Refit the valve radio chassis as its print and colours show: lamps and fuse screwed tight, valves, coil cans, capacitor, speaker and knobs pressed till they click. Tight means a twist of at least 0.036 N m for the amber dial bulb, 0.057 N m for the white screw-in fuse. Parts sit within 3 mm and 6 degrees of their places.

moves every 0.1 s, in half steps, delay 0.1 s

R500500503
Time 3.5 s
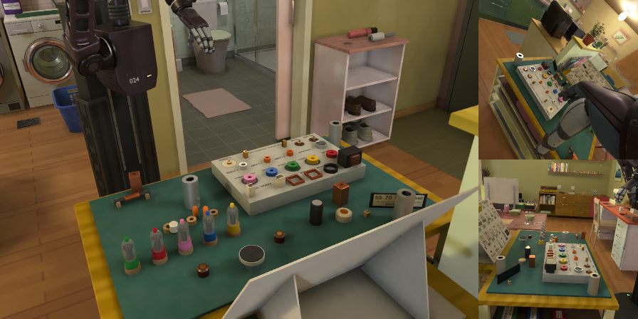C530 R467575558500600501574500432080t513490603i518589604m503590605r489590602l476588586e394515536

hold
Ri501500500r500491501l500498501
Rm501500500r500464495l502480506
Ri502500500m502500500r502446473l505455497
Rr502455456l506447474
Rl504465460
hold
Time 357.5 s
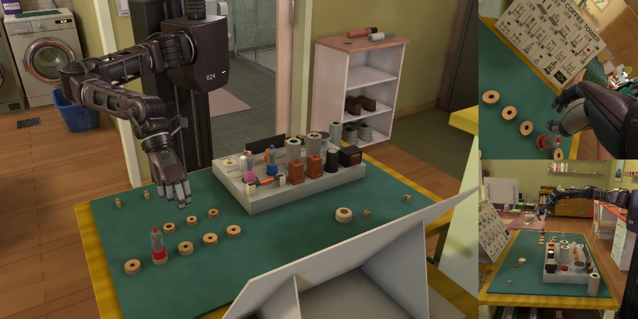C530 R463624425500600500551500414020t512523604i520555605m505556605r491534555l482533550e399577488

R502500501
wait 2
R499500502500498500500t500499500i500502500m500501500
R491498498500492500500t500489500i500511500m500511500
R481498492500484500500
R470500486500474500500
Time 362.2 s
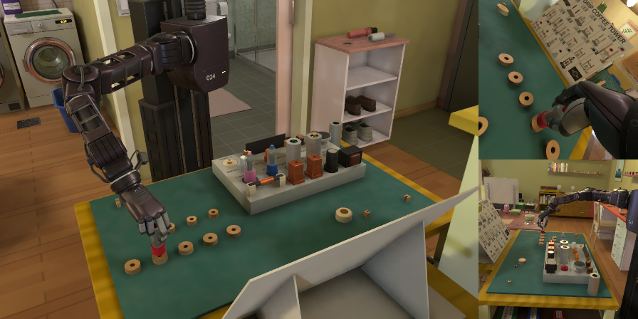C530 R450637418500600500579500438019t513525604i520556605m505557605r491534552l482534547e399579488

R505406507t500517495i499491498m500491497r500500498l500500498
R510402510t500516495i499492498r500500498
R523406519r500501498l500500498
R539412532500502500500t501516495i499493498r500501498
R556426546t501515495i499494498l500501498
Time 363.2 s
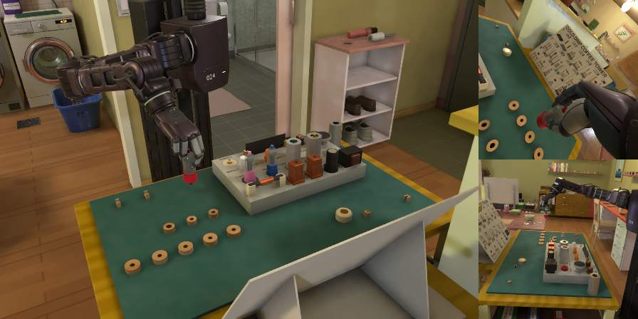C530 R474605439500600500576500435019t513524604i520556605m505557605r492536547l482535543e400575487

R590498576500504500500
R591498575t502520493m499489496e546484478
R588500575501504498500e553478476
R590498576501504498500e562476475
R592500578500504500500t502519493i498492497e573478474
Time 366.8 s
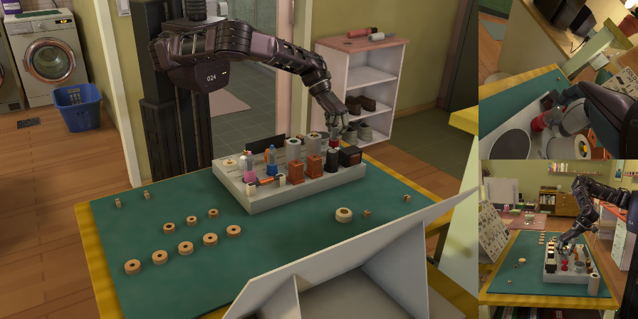C530 R565629515500600498567499426019t513524604i520555605m505557605r492536547l482535543e495559501

R499512502
R500510503
R499508502t500517495m500491497
R499504502
hold
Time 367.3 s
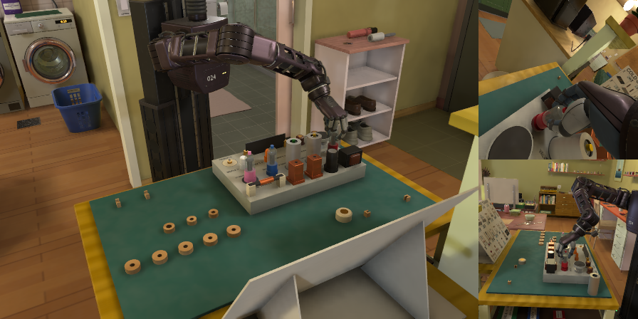C530 R564632514499600497567498426019t512524604i520555605m505557605r492536547l482535543e495561501

hold
hold
R500502503t503525490i499489497m500486494
R500506503t504531486i498486495m500483492
R499510502t504532485i498485495m499482492
R499514502i498485495m499482492
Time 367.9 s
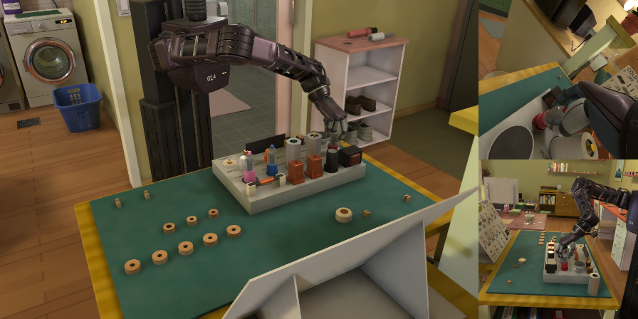C530 R565633515500600497567498426018t512524604i520555605m506557605r492536547l482535543e496561501

R499518502
R499524502t505535482i497483494m500480491
R499528502t506539478i497481492m499478489
R500532500t507542474i497478491m498477489
R500532500
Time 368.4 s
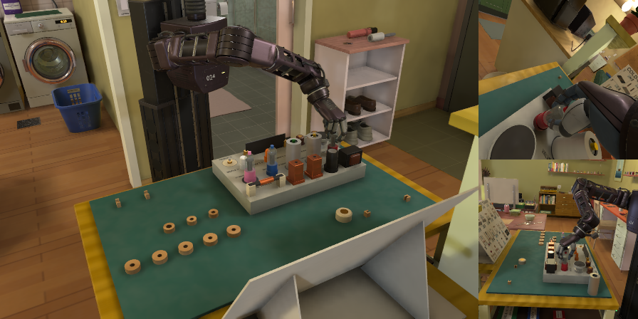C530 R564634515501600497567497426017t512525604i520554604m503556604r492536547l482535543e496563501

hold
Ri491488494
hold
R503524497t506538477m500476489
R499514494
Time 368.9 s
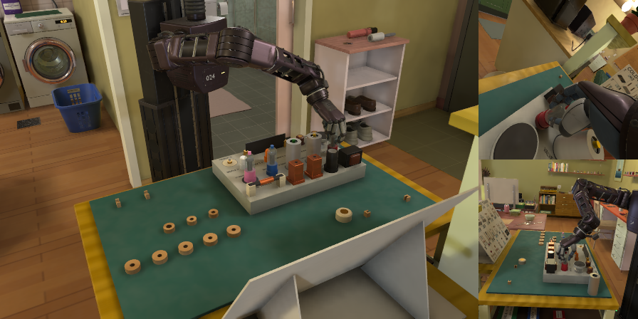C530 R564635516501600497567497426014t510528603i522551604m505559605r492536547l482535543e497563501

R497504495i496483493
R495496493
R495492493t510539475i497483492m504475488
hold
Rt508538477i496484492
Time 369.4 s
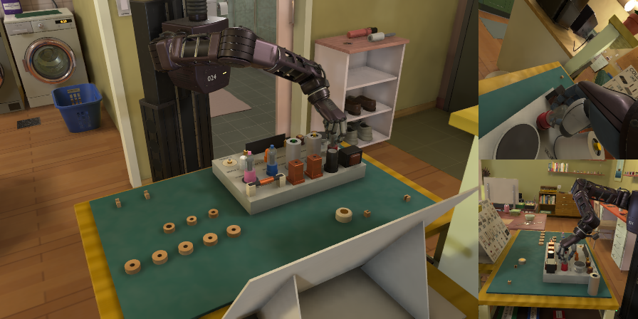C530 R565635516499600497567498426014t510528603i522550604m502559605r492536547l482535543e496563501

Rt507537478i494486494m501476489
Rt506536479i494487494
Rt504528487i495489496m499481493
R497498495t502511497i500495498m494492498
R495500493t501499500i502500500m495500500
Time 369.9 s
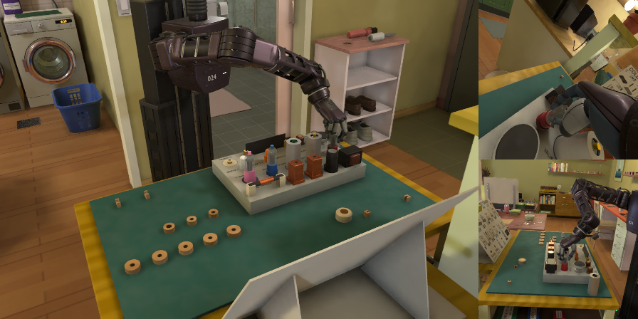C530 R565634516500600497567498426015t510527603i521550604m508559606r492536547l482535543e496563501

Rt502498500i502503500m497503500
R494496495t501497500i502505500m497505500
R497472495t501482500i501518500m499517499r500500503l500500502e493478499
R497448487500498500500t501475500i499525500m500516499r500499503l500499503e484464494
R496438463500490500500t501479500i496522500m501509499r500498506l501498505e465462479
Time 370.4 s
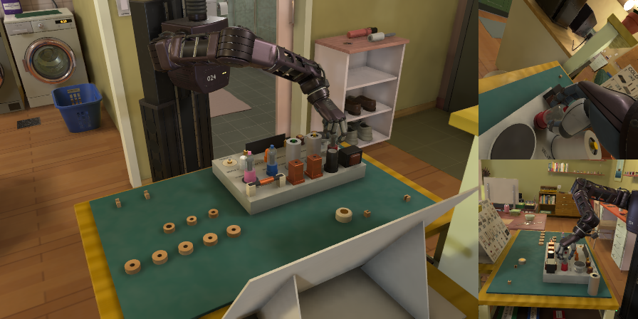C530 R564631514500600497567498426036t512516604i525561605m504570606r492536548l482535544e494559500

R492444434502482501500t501492500i496509500r500500504l500499503
R492464406502478501500t500501500r500500503
R491486391500474500500i499497500r500500502l500500501
R490498386500472500500r500499503l500500501
R489500387501472498500r500500502e450518464
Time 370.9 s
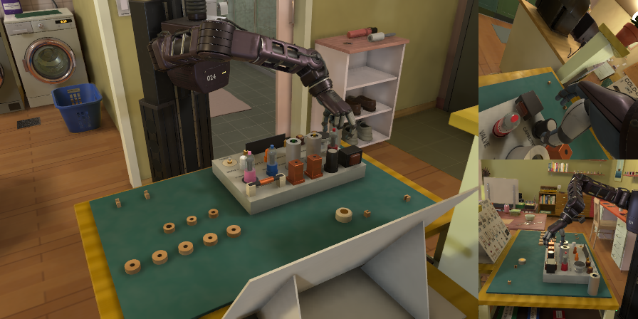C530 R562622493499600498579499439059t512503604i520575605m505575605r492534554l482533548e480558489

R490502389501472498500r500500501l500500501
R491506391500472500500i500500501l501500502
R491522394500474500500
R492536406500478500500
R494554425500480500500
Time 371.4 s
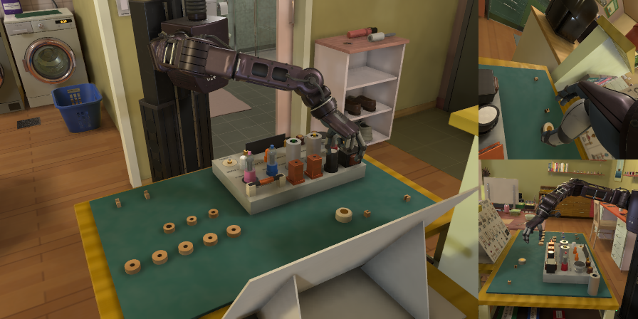C530 R560625464500600500591500459058t512504604i520575605m505575605r492534555l482533550e474569483

R496568445498484499500
R496578463497490500500
R497580479497494500500
R499570492
R500554500
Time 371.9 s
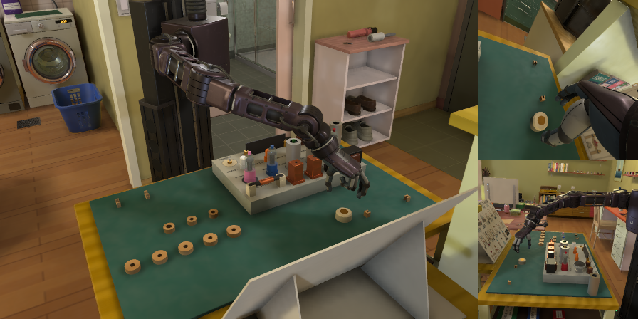C530 R559644452500600500595500469058t512504604i520575606m505575605r492534555l482533550e478585485

R500530503
hold
hold
hold
hold
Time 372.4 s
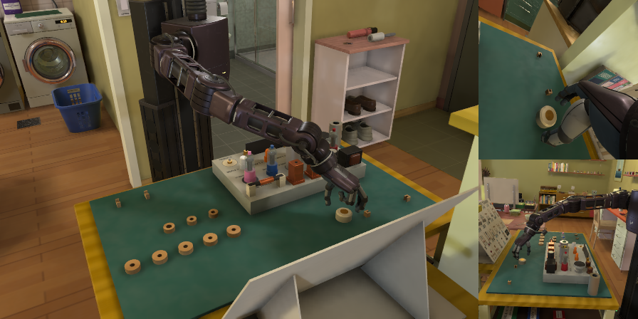C530 R559649452500600499595500469058t512504604i520575606m505575605r492534555l482533550e479588486

hold
R500496503
hold
R502498504
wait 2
R503512503t500504500i500496500m500496500
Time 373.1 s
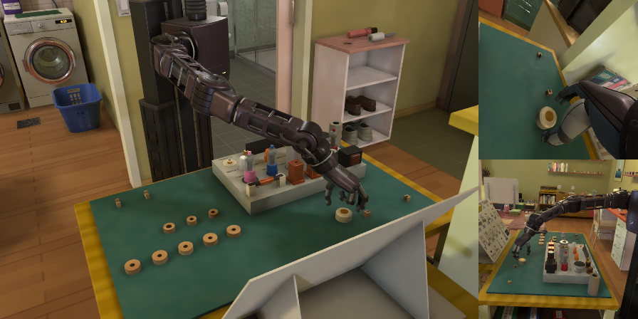C530 R559649452500600499595500469058t512504604i520575606m505575605r492534555l482533550e479588486

R504526501t501513500i499495500m500494500l500500499
R504532501t500504500i500497500m500496500l500499500
R502528501500500500500t501515499i499494500m500493499r500500499l500500499
R500516503t500496500i500500499m500501500r500499500l500500501
Ri500501500
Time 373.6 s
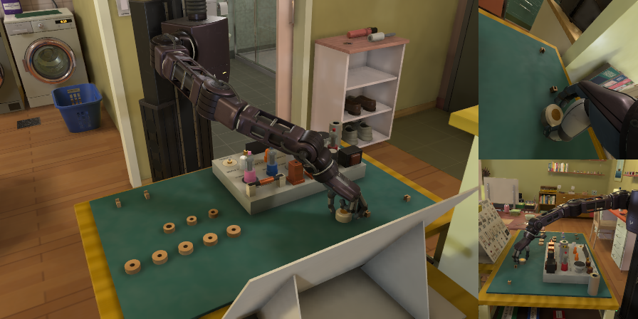C530 R560656452500600500595500469039t513516604i520568605m505568605r492534555l482533549e482593489

Rr500500501
Ri500501500
Rt500505500i500494500m500495500
Ri500490500m500490500
Ri500495500m500495500
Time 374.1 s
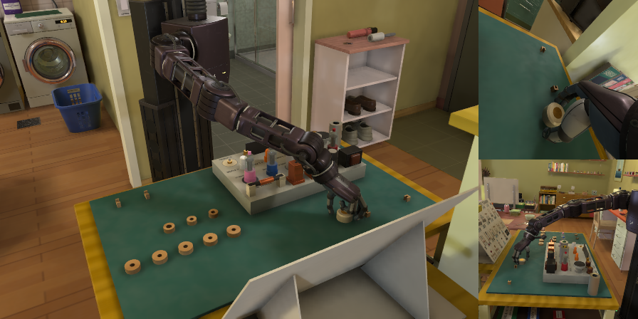C530 R560656452500600500595500469042t513512604i520566605m505567605r492534556l482533550e482593489

Rt500504500i500495500m500495500
R499500504t500504500m500497500
hold
Rt500508499i500496499m500497499r500500499l500500499
Rt502526493i499487497m500489496r500500498l500500498
